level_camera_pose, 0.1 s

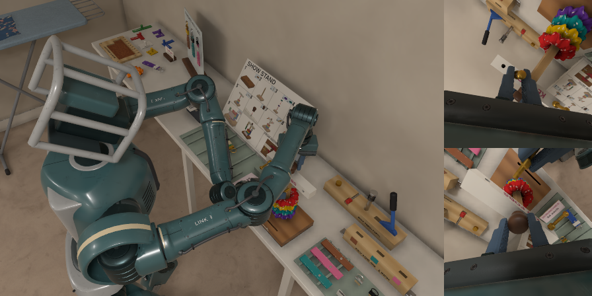R 214 876 756, -3 100 1, -100 -3 3, 32. L 170 916 675, 83 46 33, -52 42 74, 14. Base. Camera 1932, 0 72 69, 100 1 0
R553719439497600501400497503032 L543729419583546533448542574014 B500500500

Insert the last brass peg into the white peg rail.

R553719439498600501400498503000 L545729419583546532448542574000
